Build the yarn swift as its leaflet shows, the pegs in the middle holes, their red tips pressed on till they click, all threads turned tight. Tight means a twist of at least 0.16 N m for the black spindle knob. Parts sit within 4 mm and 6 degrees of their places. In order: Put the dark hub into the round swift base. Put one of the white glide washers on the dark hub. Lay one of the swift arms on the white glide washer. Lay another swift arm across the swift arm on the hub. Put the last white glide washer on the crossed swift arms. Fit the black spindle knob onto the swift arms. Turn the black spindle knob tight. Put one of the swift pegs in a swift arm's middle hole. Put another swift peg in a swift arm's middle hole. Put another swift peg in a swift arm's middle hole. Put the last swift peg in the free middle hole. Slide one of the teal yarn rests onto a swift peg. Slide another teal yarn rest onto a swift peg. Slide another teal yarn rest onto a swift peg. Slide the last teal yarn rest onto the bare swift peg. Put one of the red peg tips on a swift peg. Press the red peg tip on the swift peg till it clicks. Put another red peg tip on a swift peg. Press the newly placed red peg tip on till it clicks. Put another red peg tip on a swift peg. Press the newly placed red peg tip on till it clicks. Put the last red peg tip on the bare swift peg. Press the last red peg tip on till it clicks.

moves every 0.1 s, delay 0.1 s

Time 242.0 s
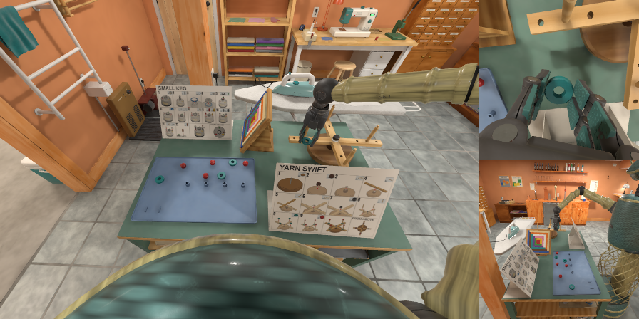C550 R584639399499600500587501450040e654537310 E503550

R551486512500508500500
R550486513500508500500
R550486513500508499500
R550486513500508499500
R549486512500508499500
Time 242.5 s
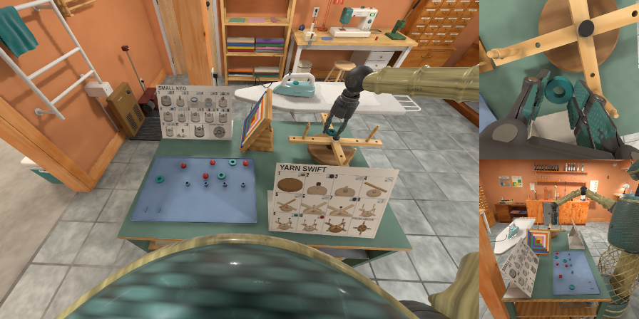C550 R612632406499600500578501437040e661538301 E503550

R550486512500508499500
R551486512500507499500
R550486513500507499500
R549486513500507499500
R549487513501507499500
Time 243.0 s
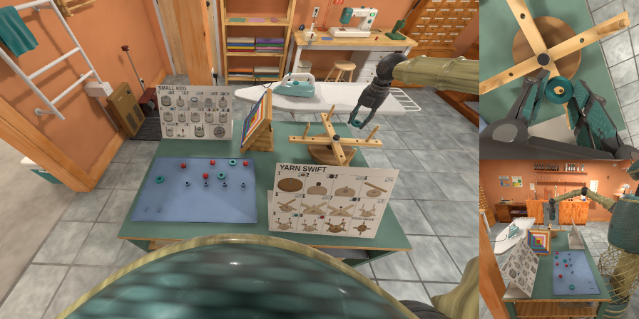C550 R640625413499600500568500427040e663540298 E503550

R550487513501507500500
R549488512500506500500
R543496510500505499500
R534507509500504498500
R522519506
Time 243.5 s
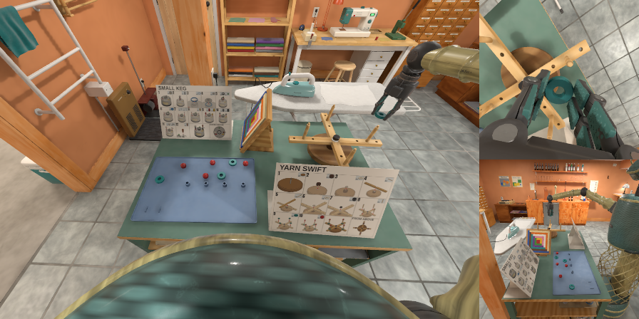C550 R665621419499600500560501420040e662543301 E503550

R512527504
R504526502501500500500
R500518500
R498509499
hold
